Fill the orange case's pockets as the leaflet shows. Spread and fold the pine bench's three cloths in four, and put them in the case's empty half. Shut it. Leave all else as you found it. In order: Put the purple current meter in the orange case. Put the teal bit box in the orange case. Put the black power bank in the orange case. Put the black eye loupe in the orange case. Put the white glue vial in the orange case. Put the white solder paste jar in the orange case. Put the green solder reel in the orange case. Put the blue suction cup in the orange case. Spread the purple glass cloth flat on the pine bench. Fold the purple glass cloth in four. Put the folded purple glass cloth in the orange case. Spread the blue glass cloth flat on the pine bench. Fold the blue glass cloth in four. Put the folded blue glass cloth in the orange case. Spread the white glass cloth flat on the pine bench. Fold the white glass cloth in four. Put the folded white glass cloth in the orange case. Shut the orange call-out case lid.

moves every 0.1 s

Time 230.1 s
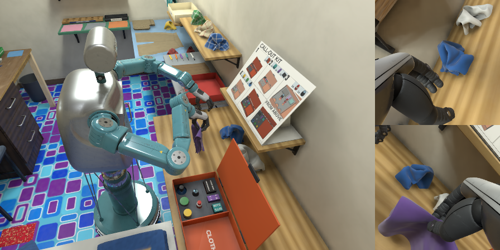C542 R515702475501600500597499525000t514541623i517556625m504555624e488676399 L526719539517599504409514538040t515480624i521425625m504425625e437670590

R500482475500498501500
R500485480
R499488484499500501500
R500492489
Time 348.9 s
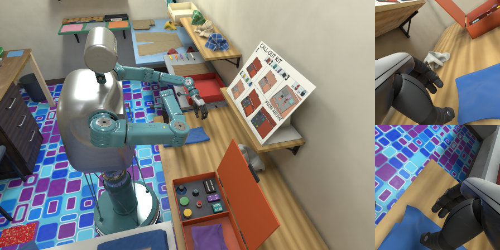C542 R469726513505596471489529595040t515520624i521574625m504575625e489674436 L519729532509593465439533572039t515480624i521426625m504426625e434687586

R528493485506518498500m500499500 L499492503507489504500
R530494484507518499500 L500493503507489504500
R530494484507518499500t500501500m501500500 L500493503507489505500
R530495484507518498500t500501500m501500500 L500494503507488505500
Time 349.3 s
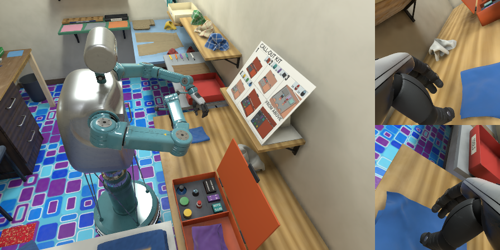C542 R481723507500598480515520597039t515520624i521574625m504574625e491674423 L519726534508597476426522564039t515480624i521426625m504426625e433681590

R530495484506518498500m500500501 L499494504508488504500i500499500
R531495484506518498500m499500500 L499494504508489504500i500501500
R530495484506518498500 L500494504507489504500i500501500
R530495484507518498500i500499500 L500495504507488505500
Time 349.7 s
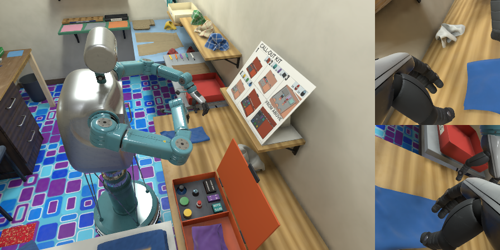C542 R494721501499599489541510591039t515520624i521574625m504574625e491675412 L519724536505599488415511552039t515480624i521427625m504426625e434676591

R529495484507518498500 L500495504507488505500i500499500e507488499
R527495485506517498500 L500495503507490504500i500500501
R523496487505514498500 L500496502506491503500
R516497491503510499500 L500497502504494502500i500501500
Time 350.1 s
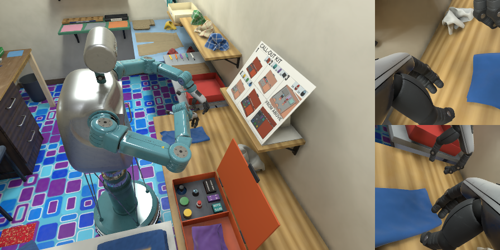C542 R504719495500600498560502580038t515520624i521573625m504574625e490676404 L518722538501600498408502540039t515480624i521426626m504426625e436672591

R511498495502506499500 L500498502503496501500
R505499498501503499500 L500499501
hold
R500500500
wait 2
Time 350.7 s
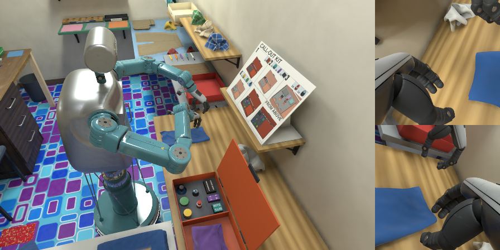C542 R506719494501600500563500578038t515520624i521573625m504574625e489676402 L518722538500600500407500538039t515480624i521427625m504426625e437672590

R505503502500501501500m500499500 L501504497500499501500
R511507504499502501500m501500500 L502508492501498502500
R520513508498504502500m500499500e502500514 L504515486501496504500t500496500i500502500m500501500
R528517512498506502500e503500521 L507520482501494504500t500498500i500501500
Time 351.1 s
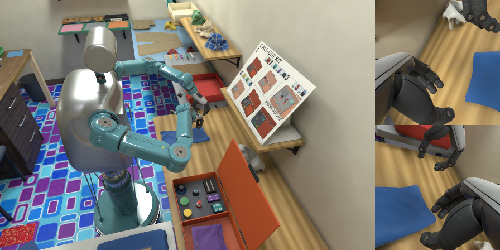C542 R511722496499600498565502576038t515520624i521573625m504574625e490677405 L519725535497600501406497535038t515480624i521427625m504426625e440673587

R534520514498508502500t500504500i500498500m500499500 L507524480502493505500t500497500i500502500
R534522515498508503500t500501500i500499500 L506525482502493505500t500501500i500499500
R530523513498507503500t500504500i500498500m500499500 L504520487i500499500
R525523511498506501500t500499500i500500501 L502516492i500499500m500501500
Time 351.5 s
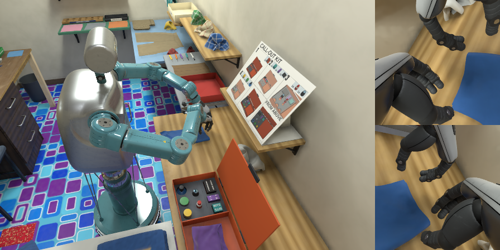C542 R524731501494600495573508568035t515523624i521572625m504573625e490678417 L521735528491600502404491527036t515478624i521428625m504427625e446677579

R517522508499504500500i500501500 L501514495
R509520505i500501500 L501515496500500500500
R504519503 L501515497
R502518502 L501514498
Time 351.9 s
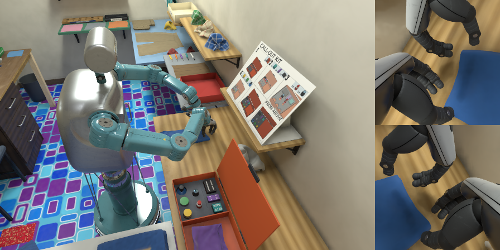C542 R529739504493600494575509565036t515522624i521573625m504572625e488681423 L522741526491600502404491526036t515479624i521428625m504428625e446681577

R500517502 L500513499
R500514501 L500512499
R500510501 L500508499
R500506501 L500504499
